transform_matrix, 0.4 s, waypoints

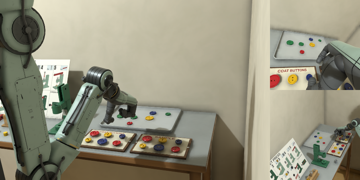R 466 60 97, 5 28 -96, 99 -13 1, 31, tips 22 21 130, 21 91 132, 8 52 89, -13 49 79. Base. Camera -280 -696 568, 71 63 -32, 64 -76 -7
matrix: 0.126 0.991 0.047 0.466 0.949 -0.134 0.284 0.060 0.288 0.009 -0.958 0.097; gripper: 0.031; thumb: 0.022 0.021 0.130; index: 0.021 0.091 0.132; middle: 0.008 0.052 0.089; ring: -0.013 0.049 0.079
base: 0.000 0.000 0.000

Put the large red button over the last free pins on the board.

matrix: 0.128 0.991 0.046 0.473 0.951 -0.136 0.278 0.034 0.282 0.008 -0.960 0.101; thumb: 0.021 0.021 0.131
